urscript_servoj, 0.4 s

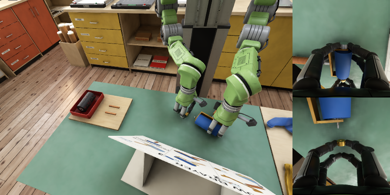R joints -18 -30 76 52 42 -122 94, 432 -80 21, -1 0 -100, 83 -55 -1, 15, tips 18 -15 146, 18 16 146, -18 7 143, -18 -4 142. L joints -17 -9 73 32 140 118 -55, 510 66 34, 0 0 -100, 85 -53 0, 16, tips 19 22 146, 18 -9 146, -18 -40 146, -18 36 146. Torso joints 692. Base. Camera 884 -123 603, -65 -20 -73, -21 97 -8
servoj([-0.3208, -0.5177, 1.3349, 0.9023, 0.7417, -2.1378, 1.6440]) # right
rq_move(225) # right
set_thumb([0.018, -0.015, 0.146]) # right
set_index([0.018, 0.016, 0.146]) # right
set_middle([-0.018, 0.007, 0.143]) # right
set_ring([-0.018, -0.004, 0.142]) # right
servoj([-0.2981, -0.1527, 1.2696, 0.5565, 2.4480, 2.0589, -0.9567]) # left
rq_move(223) # left
set_thumb([0.019, 0.022, 0.146]) # left
set_index([0.018, -0.009, 0.146]) # left
set_middle([-0.018, -0.040, 0.146]) # left
set_ring([-0.018, 0.036, 0.146]) # left
set_torso([0.692])
set_base([0.000, 0.000, 0.0000])

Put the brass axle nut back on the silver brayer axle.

servoj([-0.3532, -0.4643, 1.3426, 0.8544, 0.7545, -2.1592, 1.6644]) # right
rq_move(254) # right
set_thumb([0.018, 0.000, 0.140]) # right
set_index([0.018, -0.006, 0.137]) # right
set_middle([-0.018, -0.004, 0.137]) # right
set_ring([-0.018, 0.006, 0.137]) # right
servoj([-0.2986, -0.1519, 1.2680, 0.5562, 2.4478, 2.0573, -0.9563]) # left
rq_move(254) # left
set_thumb([0.019, 0.013, 0.143]) # left
set_index([0.018, 0.005, 0.139]) # left
set_middle([-0.018, -0.027, 0.144]) # left
set_ring([-0.018, 0.022, 0.144]) # left
set_base([0.000, 0.000, 0.0001])
